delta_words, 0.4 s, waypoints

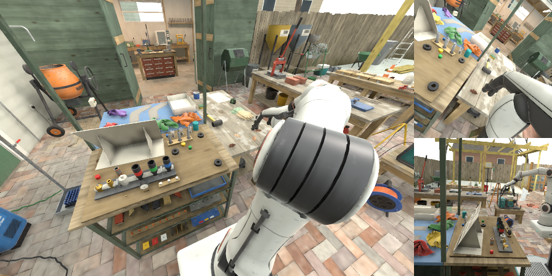R 297 442 550, 0 100 0, -38 0 93, 136, tips 21 -16 175, 34 148 177, 9 149 178, -14 57 94, -30 56 85. Base. Head -22 40. Camera 712, 0 64 77, 100 0 0

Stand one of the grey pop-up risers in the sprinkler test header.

R left 1 near 1 tipaway 0t500500500i500500500l501499500 B505489504
